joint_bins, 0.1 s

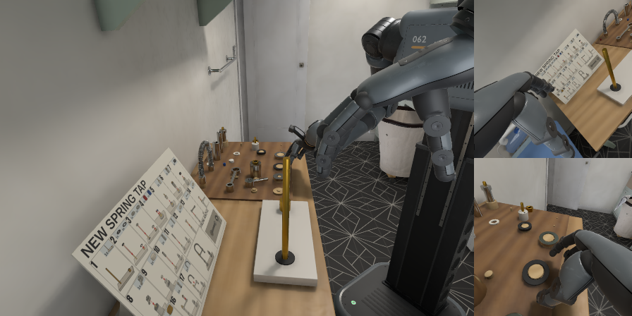R joints -35 13 -13 118 -36 -97 154, 268 -422 53, 37 -34 -87, -72 -69 -4, 44, tips 16 5 123, 27 88 125, 6 44 74, -13 40 67. L joints 67 49 -31 73 86 -83 -25, 699 213 420, 1 0 -100, -57 82 -1, 96, tips 17 13 122, 29 -106 123, 6 -107 125, -18 -107 121. Torso joints 777. Base. Camera 983 374 570, -46 -78 -42, -85 53 -6

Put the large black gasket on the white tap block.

127 128 128 129 128 129 128 119 128 128 128 128 128 128 128 128 128 128 128 128 128 128 128 128 128 128 128 255 128 128 128 128 128 128 128 128 128 128 128 128 128 128 128 128
